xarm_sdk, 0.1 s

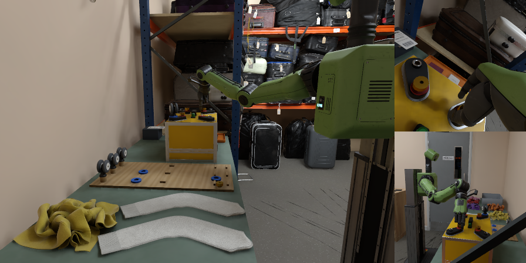R 476 -720 237, 4 0 -100, -2 -100 0, 15, tips 17 27 124, 15 69 125, 7 44 74, -10 40 66. Base. Camera 491 698 391, 1 -98 -20, -100 0 0
arm.set_servo_cartesian([475.6, -719.7, 237.2, -179.8, -2.0, -1.3])
arm.set_gripper_position(129)
arm.move_thumb(17.5, 26.7, 124.2)
arm.move_index(15.2, 68.8, 125.1)
arm.move_middle(6.7, 43.8, 73.7)
arm.move_ring(-9.9, 40.2, 66.3)
base.move(0.0, 0.0, 0.0)

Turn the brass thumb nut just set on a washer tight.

arm.set_servo_cartesian([469.1, -700.8, 236.9, -180.1, -0.6, -3.3])
arm.set_gripper_position(121)
arm.move_thumb(16.5, 26.7, 124.3)
arm.move_index(15.1, 68.9, 125.1)
arm.move_middle(6.6, 43.8, 73.8)
arm.move_ring(-9.9, 40.2, 65.9)
